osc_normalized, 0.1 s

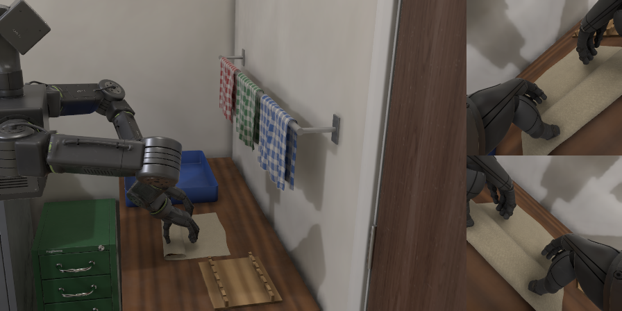R 461 -20 29, 3 12 -99, 100 5 4, 52, tips 13 7 104, 18 71 106, 3 72 105, -10 72 102, -23 74 92. L 476 116 28, 1 -12 -99, -98 19 -4, 52, tips 12 -7 104, 17 -72 105, 3 -72 105, -11 -72 102, -24 -74 92. Base. Camera 205 -1436 781, 26 91 -33, 96 -27 2

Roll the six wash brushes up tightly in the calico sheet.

[0.016, -0.001, -0.004, 0.000, 0.000, 0.000, -0.29, 0.000, 0.000, 0.000, 0.000, 0.000, 0.000, 0.000, 0.000, 0.000, 0.000, 0.000, 0.000, 0.000, 0.000, 0.000, 0.009, -0.005, -0.006, 0.000, 0.000, 0.000, -0.30, 0.000, 0.000, 0.000, 0.000, 0.000, 0.000, 0.000, 0.000, 0.000, 0.000, 0.000, 0.000, 0.000, 0.000, 0.000, 0.000, 0.000, 0.000]
